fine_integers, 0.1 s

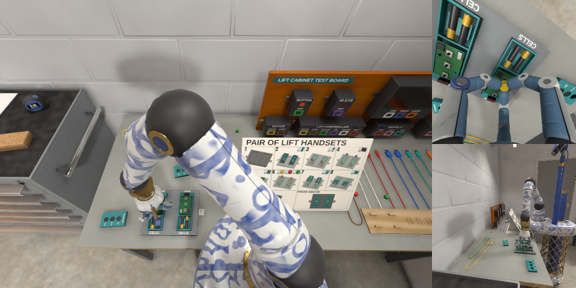R 255 369 43, -1 0 -100, 2 100 0, 12, tips 0 -13 132, 13 7 132, -12 7 132. Base. Camera 12 151 794, 58 0 -82, 0 -100 0
25468,36854,4276,-262,-31344,-62,1184,0,-1312,13152,1257,715,13170,-1238,692,13169,0,0,0

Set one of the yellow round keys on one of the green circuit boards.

25479,36883,4152,-262,-31337,-63,0,0,-1021,12954,813,464,12859,-792,455,12857,-11,-14,1
